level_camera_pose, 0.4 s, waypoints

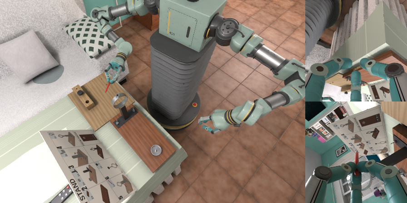R -240 708 541, -29 10 -95, 87 45 -21, 2, tips 0 -8 145, 9 5 145, -7 5 145. L 248 744 301, -43 88 18, 29 33 -90, 16, tips 0 16 147, 14 -8 146, -14 -8 146. Base. Camera 1656, -1 87 50, 100 1 0
R440677385471510405587545479002t500500500i500500500m500500500 L562686325457588518529533410016t500500500i500500500m500500500 B500500500

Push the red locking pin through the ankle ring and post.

R471682374426500433558550435000t500510494i486493491m514494491
